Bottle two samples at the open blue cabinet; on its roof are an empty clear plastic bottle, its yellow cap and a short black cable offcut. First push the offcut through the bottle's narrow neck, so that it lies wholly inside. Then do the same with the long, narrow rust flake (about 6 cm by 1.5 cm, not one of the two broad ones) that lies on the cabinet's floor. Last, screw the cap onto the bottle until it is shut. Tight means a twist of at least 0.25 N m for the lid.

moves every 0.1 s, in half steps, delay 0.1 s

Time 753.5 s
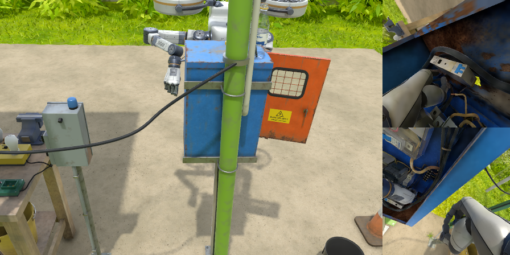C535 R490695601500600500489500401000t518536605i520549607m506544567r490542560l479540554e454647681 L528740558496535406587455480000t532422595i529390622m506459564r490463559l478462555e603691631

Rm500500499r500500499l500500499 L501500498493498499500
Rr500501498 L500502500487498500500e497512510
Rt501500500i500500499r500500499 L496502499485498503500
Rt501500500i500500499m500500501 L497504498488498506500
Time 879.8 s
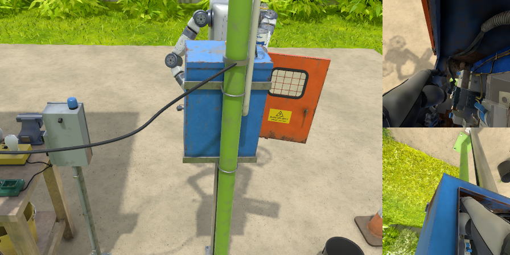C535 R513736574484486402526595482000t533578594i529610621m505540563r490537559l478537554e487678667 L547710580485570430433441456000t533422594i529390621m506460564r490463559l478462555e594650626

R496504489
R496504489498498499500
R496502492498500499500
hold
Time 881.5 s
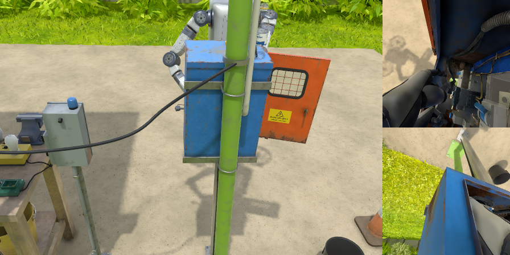C535 R512737569484502401530595497000t533578594i529610621m505541564r490537559l478537554e484674660 L547710579485570430433441456000t533422594i529390621m506460564r490463559l478462555e594650626

R498504499
hold
hold
Ri500501499
Ri500502499
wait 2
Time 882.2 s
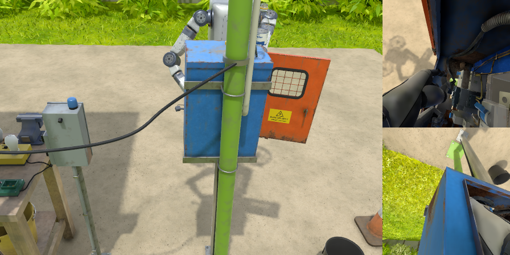C535 R512737569484502401530595497000t533578594i529609622m506540563r490537559l478537554e484674660 L547710580485570430433441456000t533422594i529390621m506460564r490463559l478462555e594650626

hold
hold
Ri501503499m500499500
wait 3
Rm500501500
hold
Ri501504499
Rt500501500m500500501
Rm500500501
Ri501504498
Ri501505498
hold
Ri501504498
hold
Rt500499500i501504498
Ri501505498
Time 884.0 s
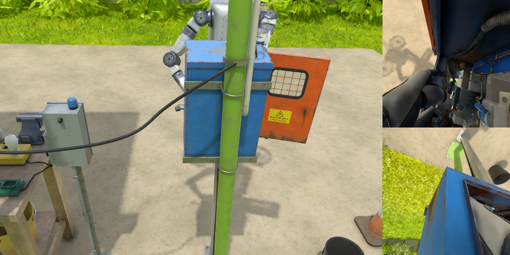C535 R512737569484502401530595497000t533579594i529609622m506540564r490537559l478537554e484674660 L547710580485570430433441456000t533422594i529390621m506460564r490463559l478462555e594650626

hold
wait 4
Ri501505497
hold
hold
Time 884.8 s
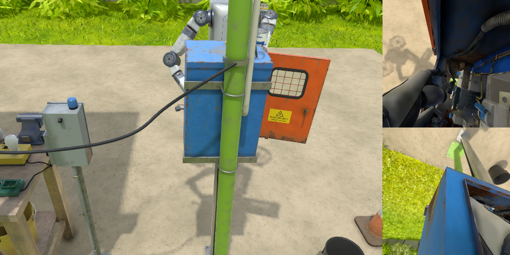C535 R512737569484502401530595497000t533578594i529609621m506540564r490537559l478537554e484674660 L547710580485570430433441456000t533422594i529390621m506460564r490463559l478462555e594650626

Ri501504498
Rm500501500
Rt499500501i501503499
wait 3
Ri501504499
Rt500500499
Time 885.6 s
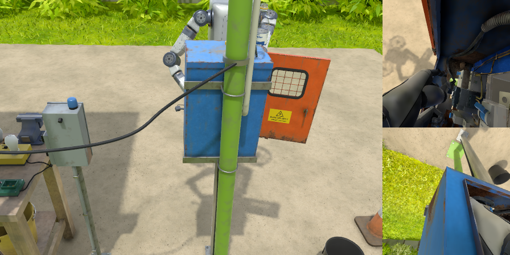C535 R512737569484502401530595497000t532578594i529609621m506540564r490537559l478537554e484674660 L547710580485570430433441456000t533422594i529390621m506460564r490463559l478462555e594650626

Rm500499500
Ri501505498
hold
Rm499500501
Ri501506498
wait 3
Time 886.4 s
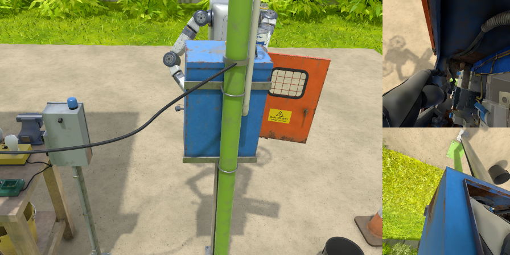C535 R512737569484501401530595497000t532578594i529610622m505540564r490537559l478537554e484674660 L547710580485570430433441456000t533422594i529390621m506460564r490463559l478462555e594650626

Rt500500501i501506497m501500500
Ri501507497
hold
Ri501506497
Ri501507497
Rm500500499
Ri501506497
hold
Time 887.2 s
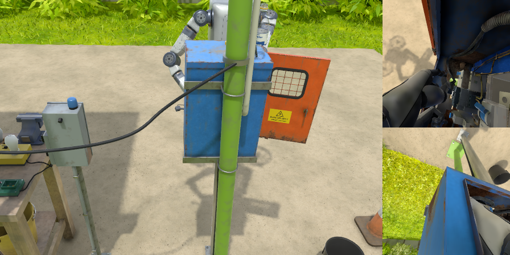C535 R512737569484501401530595497000t533578595i528610622m506540564r490537559l478537554e484674660 L547710580485570430433441456000t533422594i529390621m506460564r490463559l478462555e594650626

hold
Rt501500500
hold
Rt500500499m499501500
hold
Rt499500500
Ri502506497
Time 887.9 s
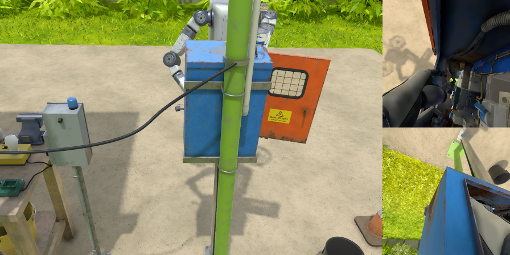C535 R512737569484501401530595497000t533578594i528610621m505541563r490537559l478537554e484674660 L547710580485570430433441456000t533422594i529390621m506460564r490463559l478462555e594650626

Rm500500501
Rm500499501
Ri502506498
hold
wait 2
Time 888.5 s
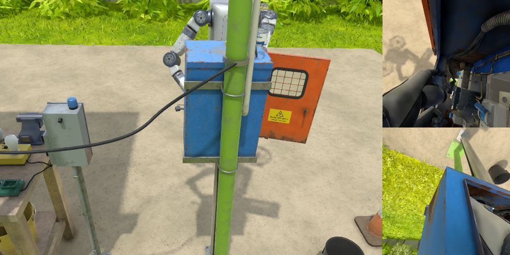C535 R512737569484501401530595497000t533578594i529610621m505540564r490537559l478537554e484674660 L547710580485570430433441456000t533422594i529390621m506460564r490463559l478462555e594650626

Rm501500500
hold
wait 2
Ri501506497m500500499
Rt500499500
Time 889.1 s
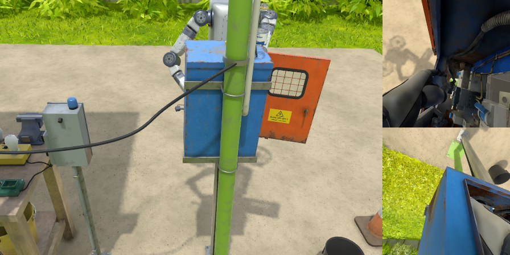C535 R512737569484501401530595497000t533578594i529610621m506540564r490537559l478537554e484674660 L547710580485570430433441456000t533422594i529390621m506460564r490463559l478462555e594650626

hold
Rm499500500
hold
Rm499501500
hold
hold
Rt500500501
hold
hold
Ri501506498m501499501
Rt500501500
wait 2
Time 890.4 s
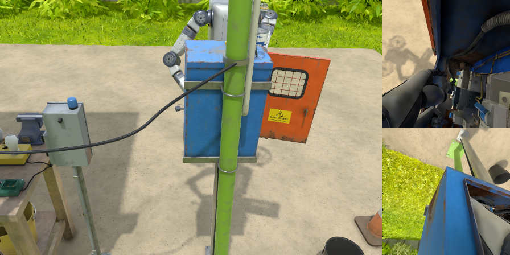C535 R512737569484501401530595497000t533578595i529610621m506540564r490537559l478537554e484674660 L547710580485570430433441456000t533422594i529390621m506460564r490463559l478462555e594650626

Ri501506497
hold
Rt500500499m499500500
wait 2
Rt499500500m500501500
hold
Ri502506498
Rt500499500
hold
Ri502507496
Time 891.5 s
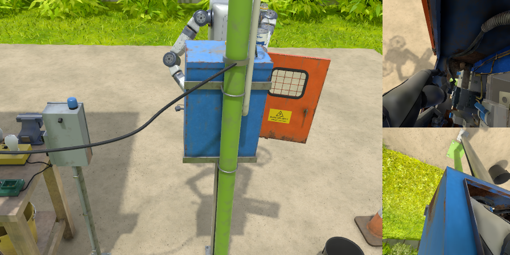C535 R512737569484501401530595497000t533578594i529610622m505541564r490537559l478537554e484674660 L547710580485570430433441456000t533422594i529390621m506460564r490463559l478462555e594650626

Rm500500499
hold
Ri501506497
hold
Rm500499500
Rt500500501
Ri501506498m500499501
hold
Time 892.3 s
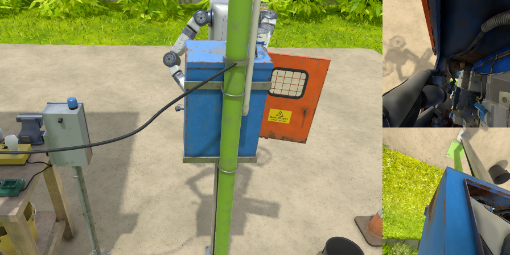C535 R512737569484501401530595497000t533578594i529610621m505540564r490537559l478537554e484674660 L547710580485570430433441456000t533422594i529390621m506460564r490463559l478462555e594650626

hold
R497506500i502506498
R497508500m500501500
hold
Ri502505497
Ri501505497
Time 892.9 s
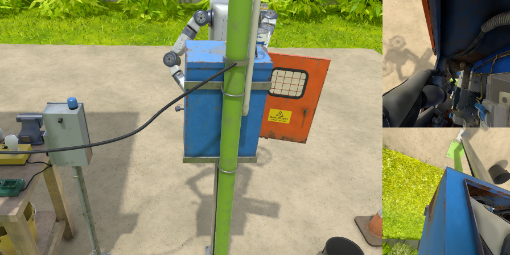C535 R512737569484501401530595497000t533578595i529609622m505540564r490537559l478537554e484674660 L547710580485570430433441456000t533422594i529390621m506460564r490463559l478462555e594650626

hold
Ri501507497
Rt500501499
hold
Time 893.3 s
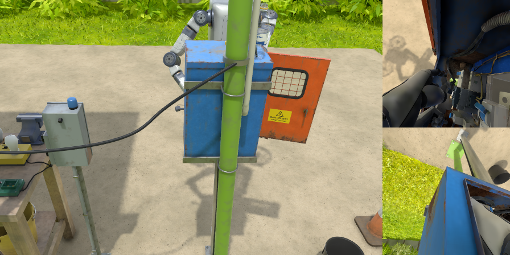C535 R512737569484502401530595497000t533578595i529609622m505540564r490537559l478537554e484674660 L547710580485570430433441456000t533422594i529390621m506460564r490463559l478462555e594650626

hold
Ri502507497
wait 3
Ri502508497m500500501
hold
hold
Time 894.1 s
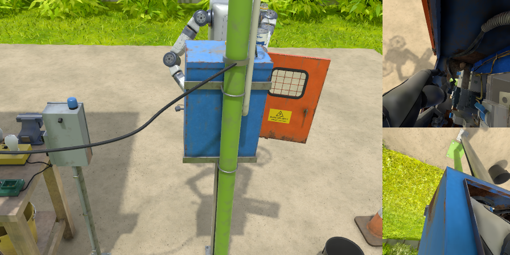C535 R512737569484501401530595497000t533578594i529610622m505540564r490537559l478537554e484674660 L547710580485570430433441456000t533422594i529390621m506460564r490463559l478462555e594650626

Rt500499500i502508496
Ri502509495
hold
Ri501508496
hold
R499508502
hold
